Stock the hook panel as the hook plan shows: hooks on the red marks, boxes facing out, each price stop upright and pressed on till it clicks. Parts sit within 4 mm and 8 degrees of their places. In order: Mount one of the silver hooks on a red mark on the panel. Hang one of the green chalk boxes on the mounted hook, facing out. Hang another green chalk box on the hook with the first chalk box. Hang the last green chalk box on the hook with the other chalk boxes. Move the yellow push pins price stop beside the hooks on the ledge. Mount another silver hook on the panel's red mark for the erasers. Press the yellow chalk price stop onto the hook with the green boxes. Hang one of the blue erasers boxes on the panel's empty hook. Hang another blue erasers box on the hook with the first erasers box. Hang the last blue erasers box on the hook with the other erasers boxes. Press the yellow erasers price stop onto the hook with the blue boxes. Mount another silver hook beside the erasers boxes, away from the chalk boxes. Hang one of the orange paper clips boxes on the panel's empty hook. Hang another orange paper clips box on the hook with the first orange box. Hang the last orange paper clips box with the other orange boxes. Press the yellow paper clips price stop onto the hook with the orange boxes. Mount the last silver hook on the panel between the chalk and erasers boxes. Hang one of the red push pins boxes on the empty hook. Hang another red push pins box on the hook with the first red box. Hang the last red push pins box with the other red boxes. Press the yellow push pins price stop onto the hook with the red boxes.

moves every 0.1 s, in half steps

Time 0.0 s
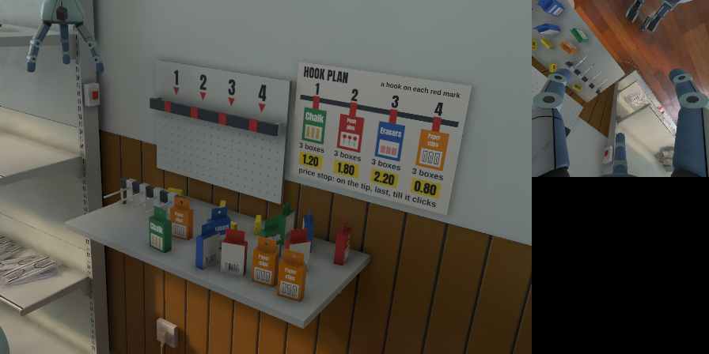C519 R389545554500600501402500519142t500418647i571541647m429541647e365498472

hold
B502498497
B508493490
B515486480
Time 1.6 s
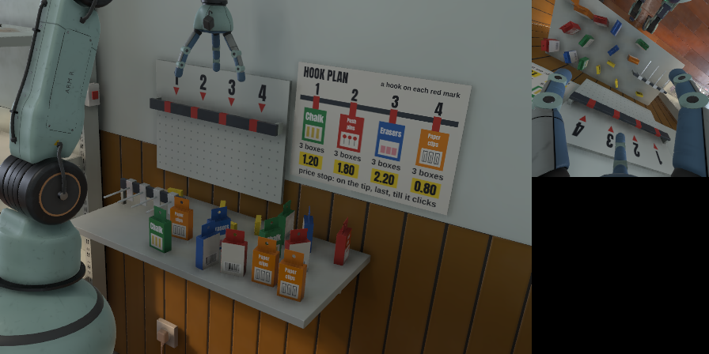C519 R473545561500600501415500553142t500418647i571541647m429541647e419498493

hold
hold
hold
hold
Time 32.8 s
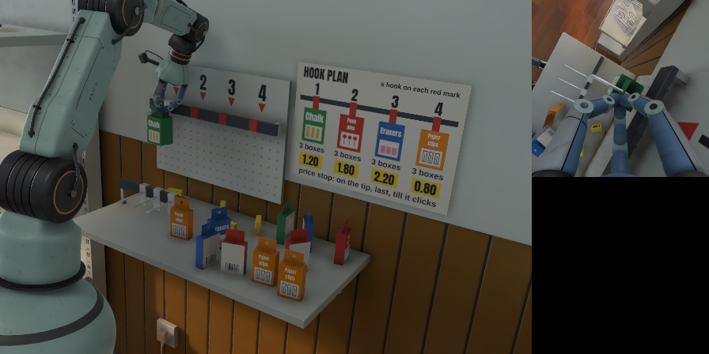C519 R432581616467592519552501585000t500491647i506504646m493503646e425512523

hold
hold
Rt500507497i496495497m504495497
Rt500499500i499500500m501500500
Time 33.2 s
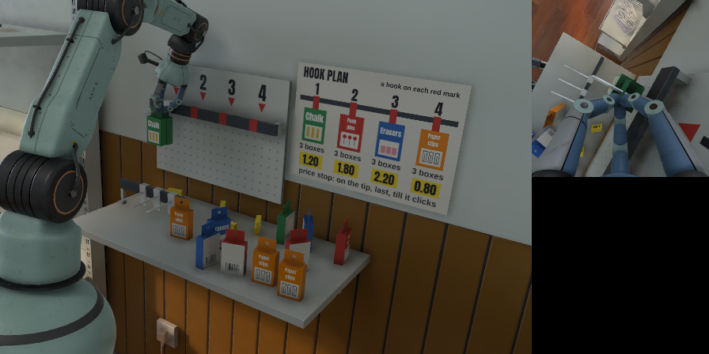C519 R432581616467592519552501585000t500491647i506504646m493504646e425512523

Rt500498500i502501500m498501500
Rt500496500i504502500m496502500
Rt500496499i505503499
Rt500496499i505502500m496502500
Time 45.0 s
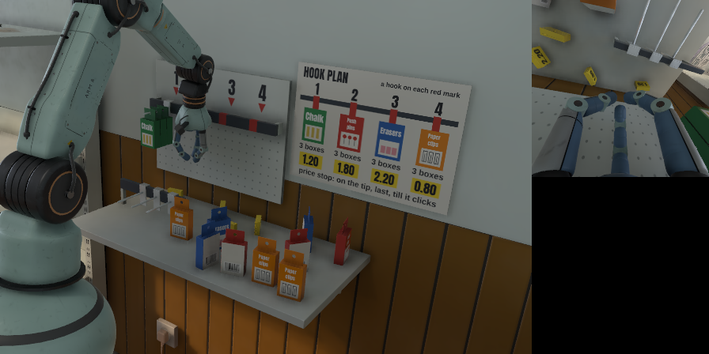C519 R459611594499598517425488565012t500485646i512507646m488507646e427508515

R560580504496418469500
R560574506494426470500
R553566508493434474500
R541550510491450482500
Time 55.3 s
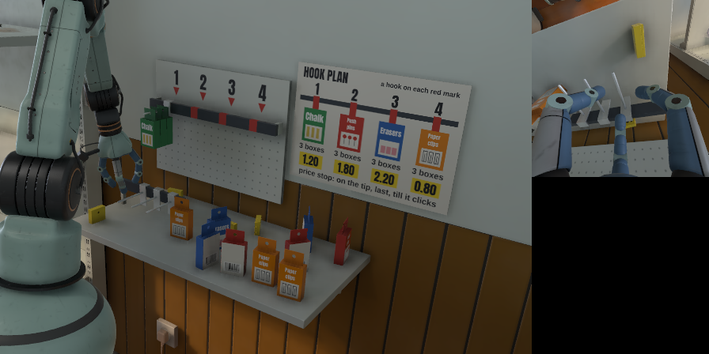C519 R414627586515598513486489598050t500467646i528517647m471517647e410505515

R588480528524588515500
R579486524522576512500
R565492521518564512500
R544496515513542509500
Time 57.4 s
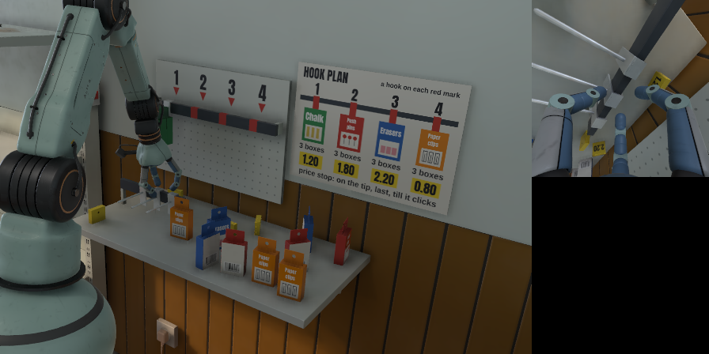C519 R436633594515597521552474581046t500469647i527516646m473516646e418510522

Rt500505500i497498500m503498500
Rt500499500i497498500m503498500
Rt500499500i497498501m503498501
Ri497498501m503498501
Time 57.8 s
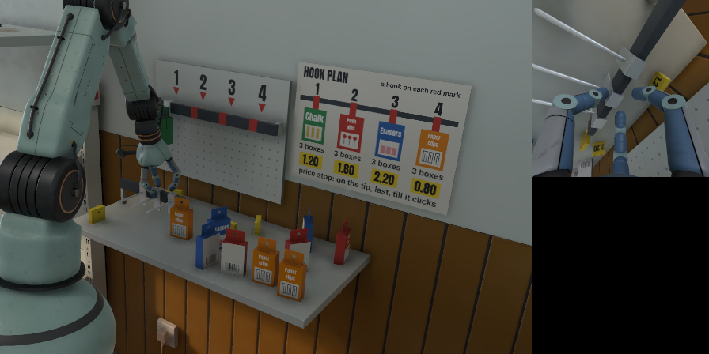C519 R436633594515597522552474581039t500472647i524513646m477513646e418510522

R500500500i496498500m504498500
Ri495497500m505497500
Ri495497500m505497500
Ri495497500m505497500
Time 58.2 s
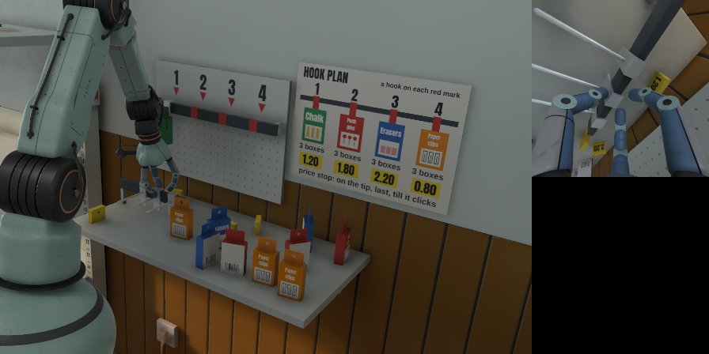C519 R436633594515597522552474581031t500471647i519511647m482511647e418510522

Ri495497500m505497500
Ri495497500m505497500
Ri495497500m505497500
Ri495497500m505497500
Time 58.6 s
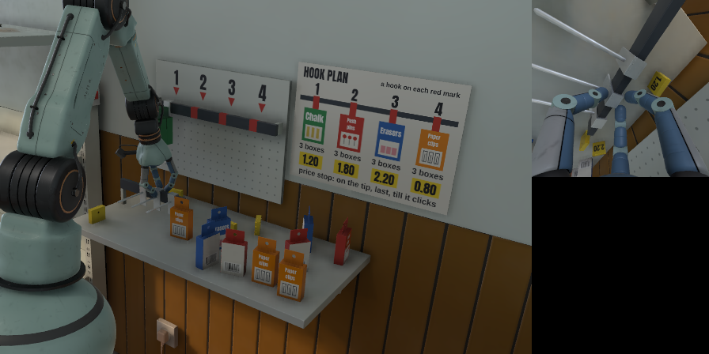C519 R436633594515597522552474581023t500471647i513507647m487507647e418509521

Ri495497500m505497500
Ri495497500m505497500
Ri494497499m506497499
Rt500501500m504498499
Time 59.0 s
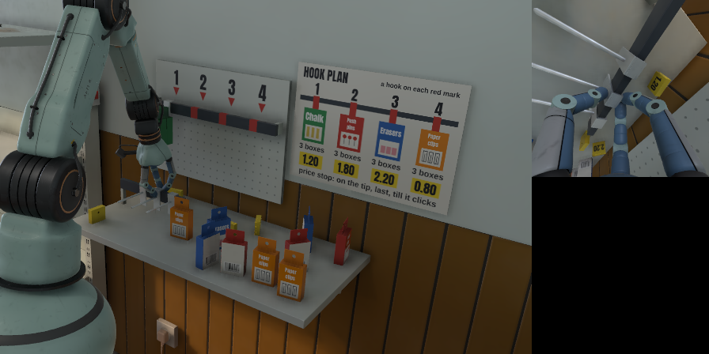C519 R436633594515597522552474581015t500471647i508505648m493505648e418510522

Rt500506498i493496495m507496495
Rt500511496i488493491m512492491
Rt500514495i484490488m516490488
Ri485491489
Rt500513495
hold
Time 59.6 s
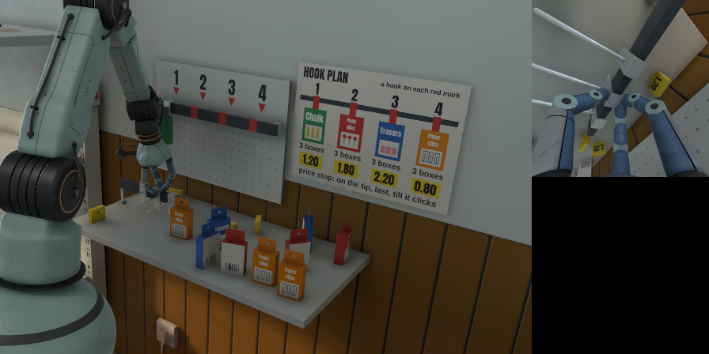C519 R436633594515597521552474581011t500473646i506504646m495504646e418510522

R500492500
R500480500
R500468500
R500462500
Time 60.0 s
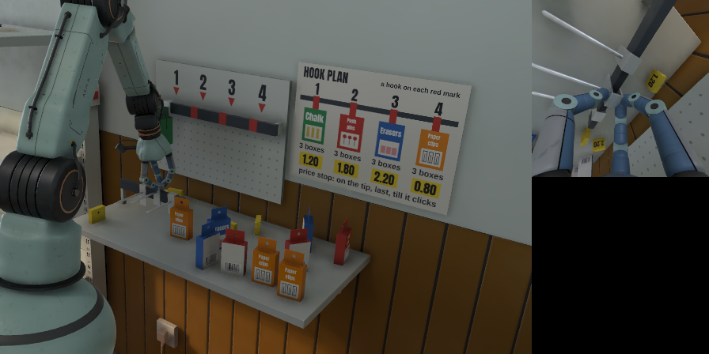C519 R436628594515597522552474581011t500473646i506504646m495504646e418508519

R501460496500498500500
R502460488500496502500
R507458483498496502500
R516452481496496501500
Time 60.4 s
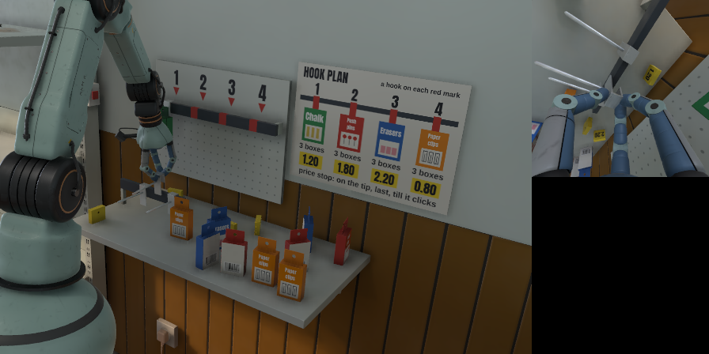C519 R437619592513597521550475583010t500473646i506503645m495503646e417505513

R528440483495498503500
R543422490495498503500
R557408499495500503500
R566402507
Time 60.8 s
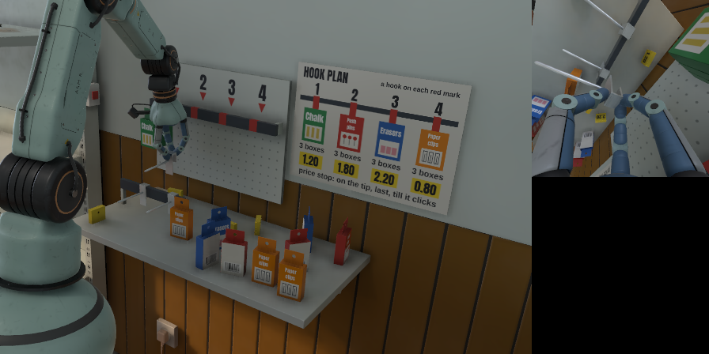C519 R447602590511598518550479584010t500473646i506503645m495503646e418501505

R569400514496502501500
R570404518
R573406523498502502500
R577412525500504500500
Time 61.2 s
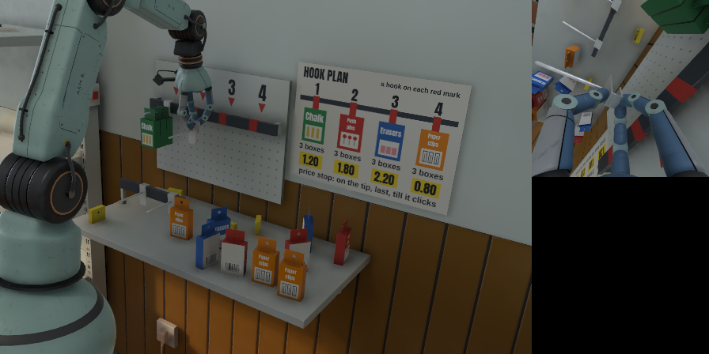C519 R462580594510598517551481584010t500473646i506503645m495503646e421502505

R578422530
R569442534500502498500
R555464533
R535484527
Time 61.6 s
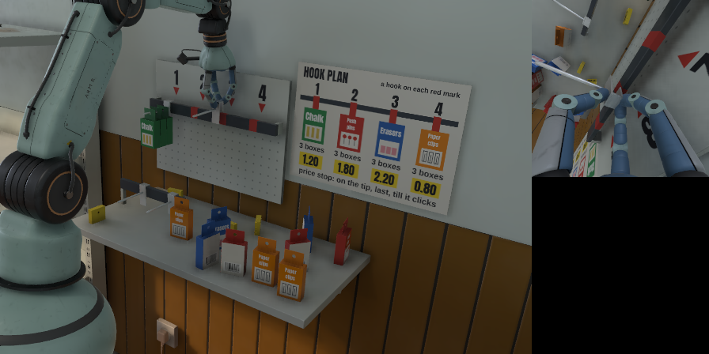C519 R476569600510598516552481583010t500473646i506503645m495503646e427507513

R521494516502502498500
hold
R500500502
hold
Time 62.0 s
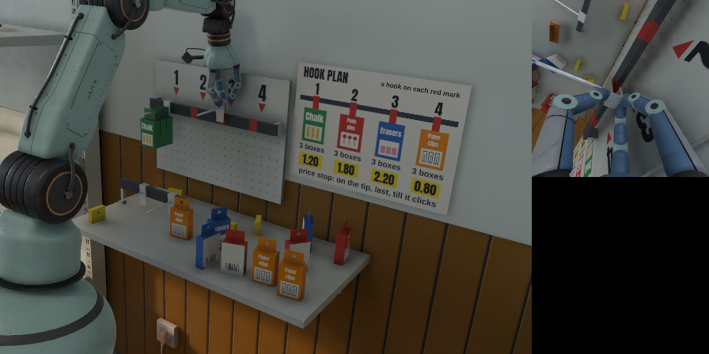C519 R477569602511598517553479582010t500473646i506503645m495503646e429508515

hold
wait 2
R502502502
R505504505500500498500
R507506507
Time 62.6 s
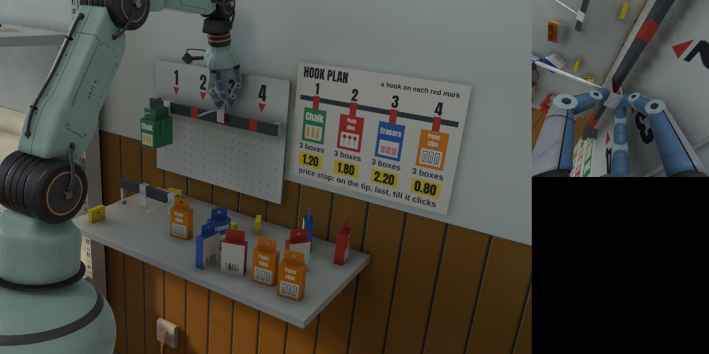C519 R478569602512598518553479582010t500473646i506503645m495503646e429508515

R504506509500498498500
R505508507
R503510505
R502510502
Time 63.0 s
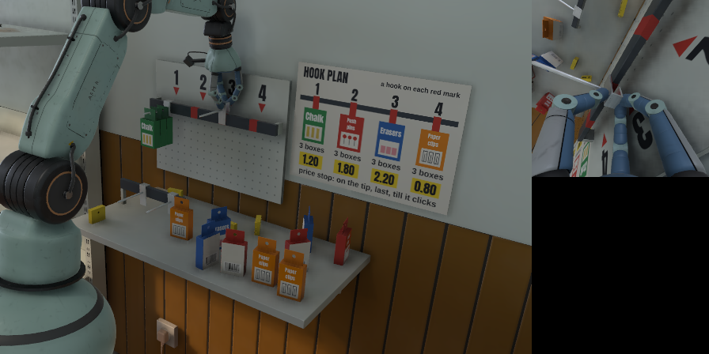C519 R479571604512598518552479583010t500473646i506503645m495503646e429509516

R502510502
R500510502
R500512500
R500512500
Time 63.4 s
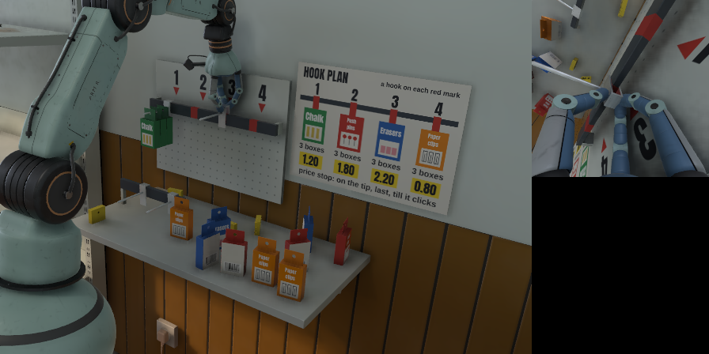C519 R479573604512598518552479583010t500473646i506503645m495503646e430509517

R502512500502500498500
R500512500
R500510500
R500512500
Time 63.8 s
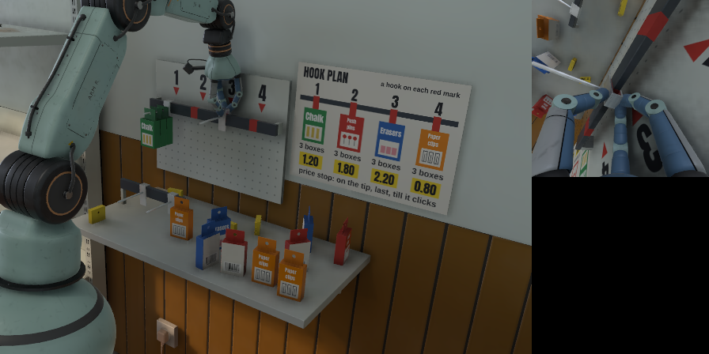C519 R479576604513597518552478583010t500473646i506503645m495503646e429509516

R500514500
R500512500502500498500
R500512500
hold
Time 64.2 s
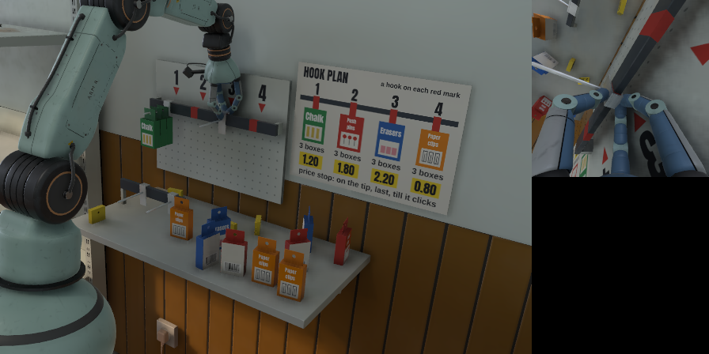C519 R479578604514597520551476582010t500473646i506504645m495503646e429509516

hold
hold
R500504500502500498500t500512496i487492492m513492491
R498504498505500497500t500507498i498499497m502499497
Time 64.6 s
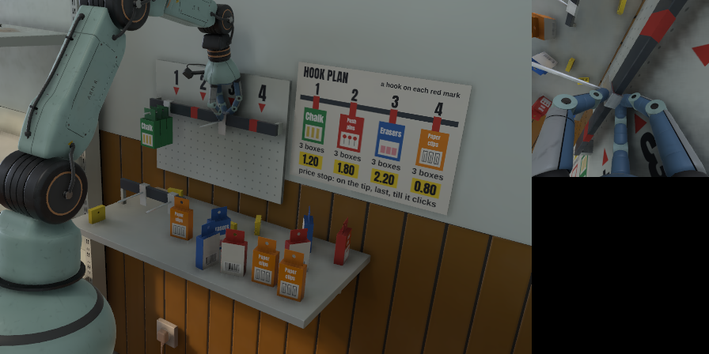C519 R479578604514597521551475582010t500474646i506504645m495504646e429508515

R497502493507500495500t500502500i512506500m488506500
R494498491511500494500t500499501i517509501m482509501
R492486488i518508501m481508501
R489472486503500496500i515506501m485506501
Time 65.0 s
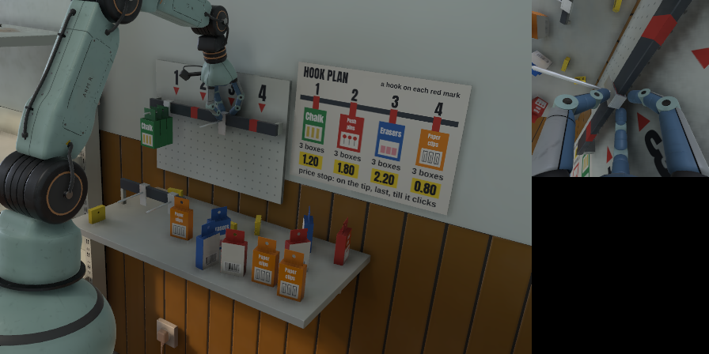C519 R478577602517595526550468580032t500474646i520512646m480512646e426505510

R468468477500498498500i505502500m495502500
R443476470498494500500i500500501m501500500
R421510474496488501500i498499500
R415554487495482503500i498499500
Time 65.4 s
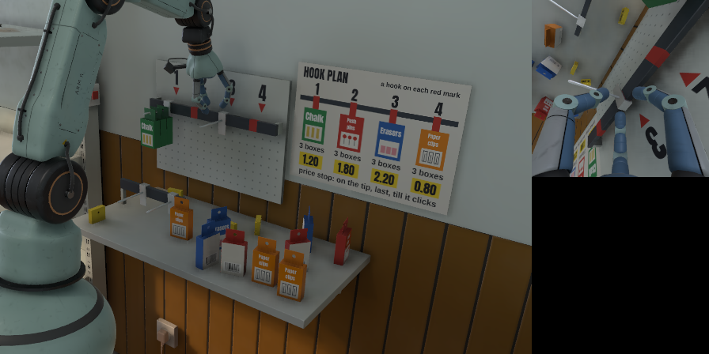C519 R466574597517595526546469583039t500473647i525514647m476514646e420501503

R428586504497480506500
R446602514498480510500
R462614517502482513500
R474616517504488513500
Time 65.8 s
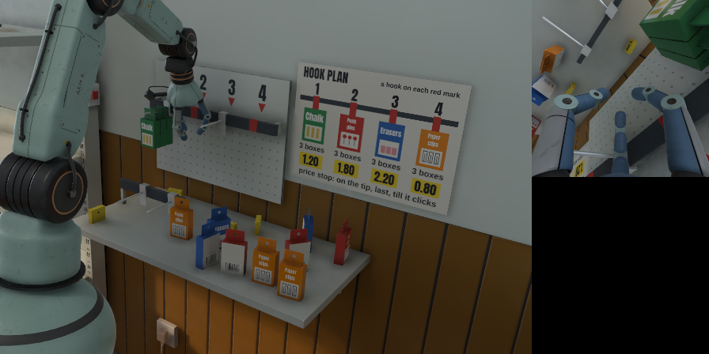C519 R453595599508596527535472589038t500473647i524514647m477514646e420502507

R482616519505492515500
R486616522507492518500
R484614528507494518500
R479612535507496518500
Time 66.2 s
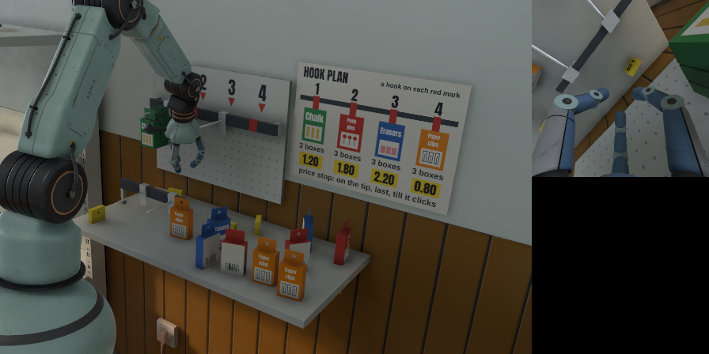C519 R449620604495595530534473590038t500473647i524513647m477514646e426510520

R472594539505496515500
R470572539504498511500
R476548530503500507500
R482528519501502504500
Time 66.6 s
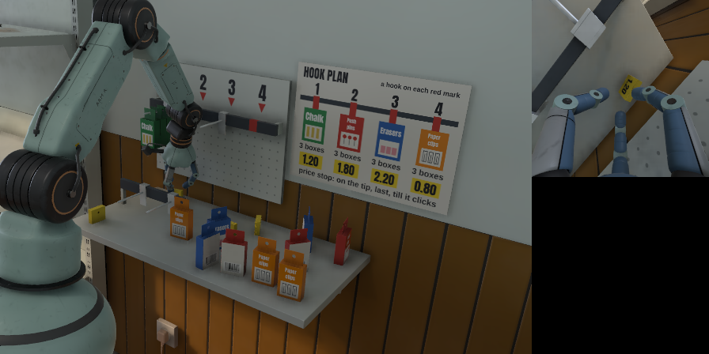C519 R443637612486594532534474590038t500473647i524513647m477514646e429520531

R492512511502502502500
hold
hold
hold
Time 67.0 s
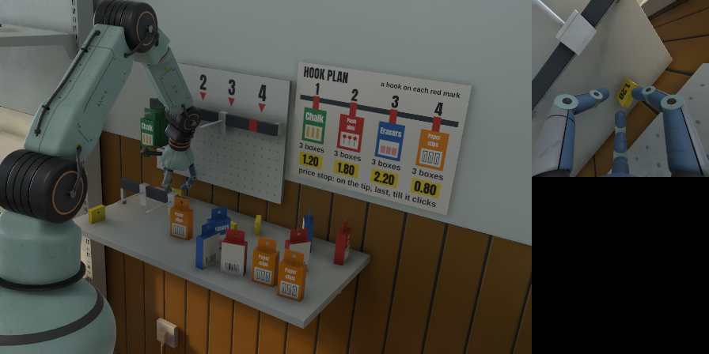C519 R442638613486593533535474590038t500473647i524513647m477514646e429521533

R500504502t500488500i510506500m490506500
R499510504t500484500i514508500m486508500
R497512504i512507500
R497512504
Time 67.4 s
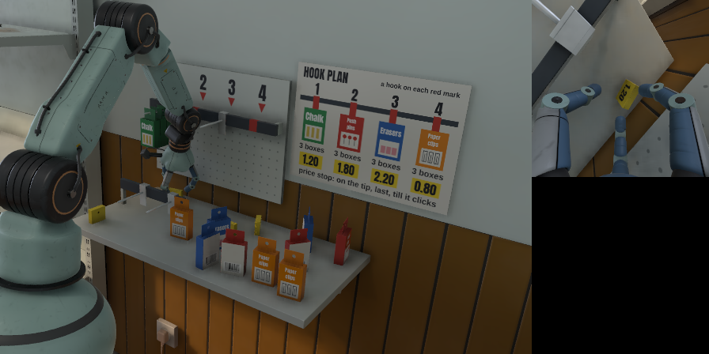C519 R442640614486593533535474590065t500459647i535520647m465520647e430522534

R496518507
R496524509
R496526509
R496524509
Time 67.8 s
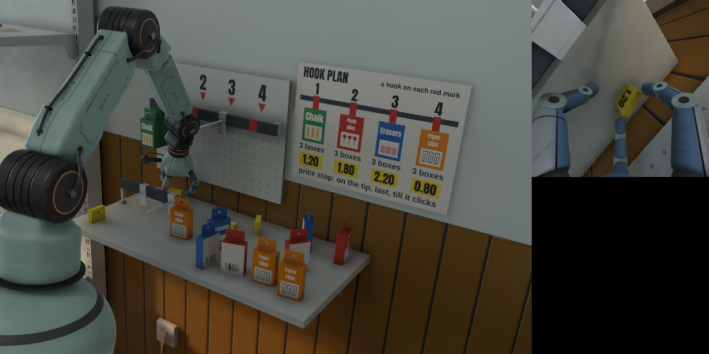C519 R441645615486593533535474590069t500457647i537521647m463522646e430525537

R497516506
hold
hold
hold
Ri492495501m508495501
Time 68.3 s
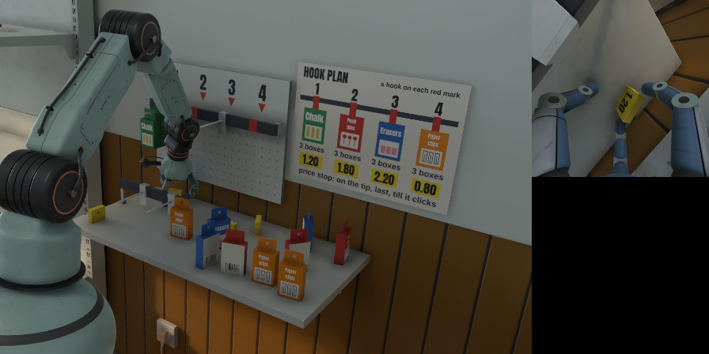C519 R440647616486593533535474590070t500457647i537521647m463522646e430526538

hold
Ri491495501m508495501
Ri490495500m509495500
Ri489495499m510495500
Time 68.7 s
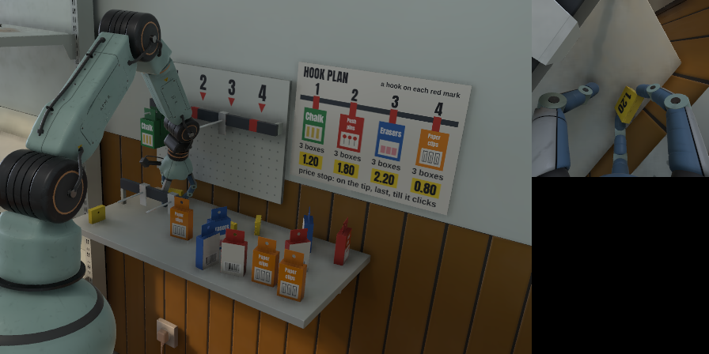C519 R440647616486593533535474590059t500457647i530516648m470517648e430526538

Ri489495498m511495499
Ri489497498
R500502500
Ri489499498
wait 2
